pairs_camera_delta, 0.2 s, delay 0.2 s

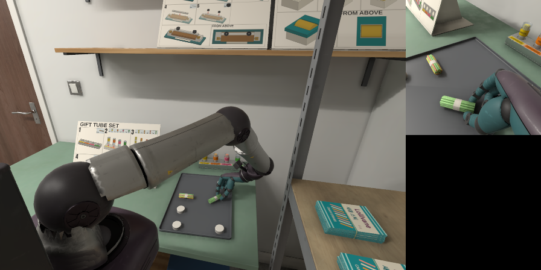R 75 262 887, -44 90 6, -51 -31 81, 5, tips 15 32 125, 16 62 126, 7 43 69, -10 40 61, -21 39 55. Base. Camera 612, 1 -92 -40

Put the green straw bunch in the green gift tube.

position x=+4 y=-25 z=-3 rotation rx=+0.8 ry=+1.4 rz=-2.0 grip=-5 thumb thumb_x=+1 thumb_y=+6 thumb_z=-1 index index_x=+1 index_y=-6 index_z=-2 middle middle_x=+0 middle_y=+0 middle_z=-2 ring ring_x=+0 ring_y=+1 ring_z=-1 little little_x=+0 little_y=+1 little_z=-2 | base forward=+0 left=+0 turn_left=+0.0
